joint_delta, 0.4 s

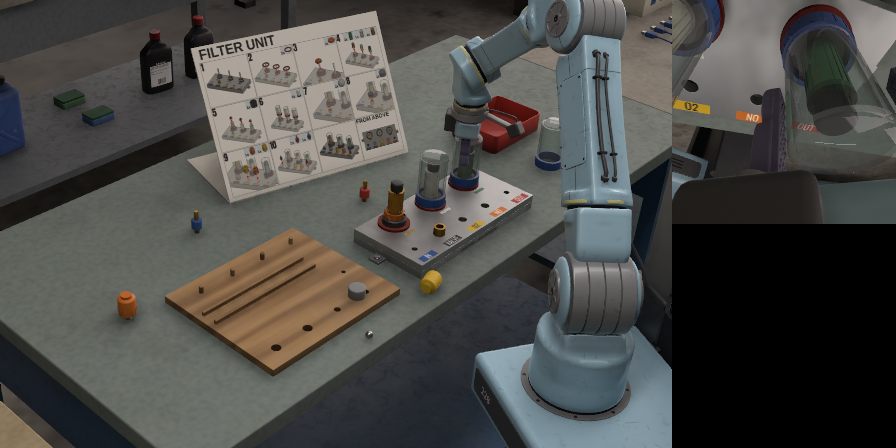R joints 107 36 22 98 -33 57 -62, 35 -529 953, -1 -1 -100, -51 -86 1, 62. Torso joints 511. Base. Camera 802 1040 1918, -26 -80 -55, -96 29 4

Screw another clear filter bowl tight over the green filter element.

R597519608504410522045500 B500500500
